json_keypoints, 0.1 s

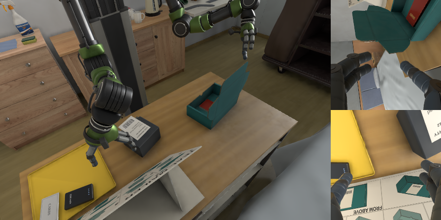R 517 -436 936, 0 1 -100, 33 95 1, 115, tips 0 -67 146, 12 65 147, -12 65 147. L 608 256 1034, 48 -79 -38, -14 36 -92, 48, tips 0 33 146, 12 -32 147, -12 -32 146. Base. Camera 867 -492 1430, -52 46 -72, 71 70 -8
{"right": {"points": [516.8, -437.1, 1056.0, 494.6, -499.6, 935.3, 538.6, -372.0, 936.6], "thumb": [0.0, -66.8, 145.6], "index": [11.5, 65.5, 146.9], "middle": [-11.5, 65.2, 147.0]}, "left": {"points": [549.7, 350.1, 1080.0, 602.9, 267.9, 1002.7, 612.3, 243.2, 1065.4], "thumb": [0.0, 33.3, 145.7], "index": [11.5, -32.0, 146.5], "middle": [-11.5, -31.8, 146.4]}, "base": [0.0, 0.0, 0.000]}

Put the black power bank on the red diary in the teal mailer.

{"right": {"points": [504.2, -507.5, 1055.3, 479.2, -569.8, 934.9, 530.1, -444.0, 935.7], "thumb": [0.0, -67.2, 145.4], "index": [11.5, 65.8, 146.8], "middle": [-11.5, 65.5, 146.9]}, "left": {"points": [549.8, 350.1, 1079.9, 603.0, 267.9, 1002.6, 612.4, 243.2, 1065.4], "thumb": [0.0, 32.9, 145.1], "index": [11.5, -31.5, 146.7], "middle": [-11.5, -31.3, 146.6]}, "base": [0.0, 0.1, 0.000]}
